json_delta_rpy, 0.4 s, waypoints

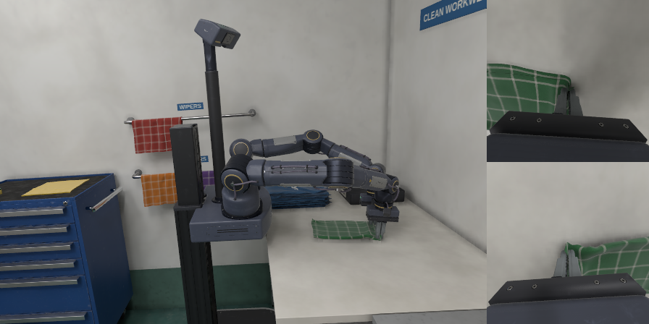R 600 -108 815, -5 9 -99, -99 15 7, 3. L 620 21 816, -8 -8 -99, 99 -16 -7, 4. Base. Camera 119 -1312 1420, -3 97 -22, 100 2 -7

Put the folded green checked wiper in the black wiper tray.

{"right": {"position": {"x": -57.6, "y": 9.3, "z": 147.3}, "rotation": {"roll": -2.3, "pitch": -15.7, "yaw": -1.2}, "grip": 0.01}, "left": {"position": {"x": -57.2, "y": 6.4, "z": 147.5}, "rotation": {"roll": -2.8, "pitch": -16.0, "yaw": 2.0}, "grip": 0.00}, "base": {"forward": 0.0, "left": -0.1, "turn_left": 0.0}}
